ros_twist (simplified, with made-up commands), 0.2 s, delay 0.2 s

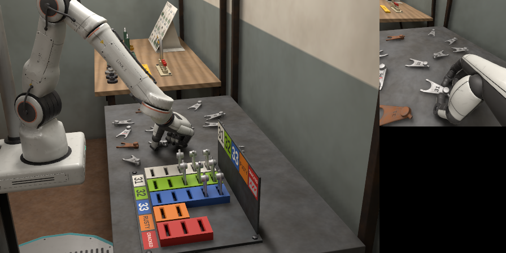R 467 -32 -2, -23 35 -91, 82 57 1, 7, tips 25 44 154, 26 83 156, 9 61 96, -14 58 85, -30 58 77. Base. Camera 290 -1461 665, 17 91 -38, 98 -20 -2

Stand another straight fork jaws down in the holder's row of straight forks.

twist: {linear: {x: 0.050, y: -0.086, z: 0.100}, angular: {x: -0.44, y: -0.76, z: 0.03}}
gripper: {position: 0.000}
thumb: {thumb_x: -0.002, thumb_y: -0.034, thumb_z: 0.012}
index: {index_x: -0.008, index_y: 0.031, index_z: 0.014}
middle: {middle_x: 0.000, middle_y: 0.006, middle_z: -0.012}
ring: {ring_x: 0.000, ring_y: 0.001, ring_z: -0.006}
little: {little_x: -0.003, little_y: 0.001, little_z: -0.010}
cmd_vel: {linear: {x: 0.000, y: 0.000}, angular: {z: 0.00}}
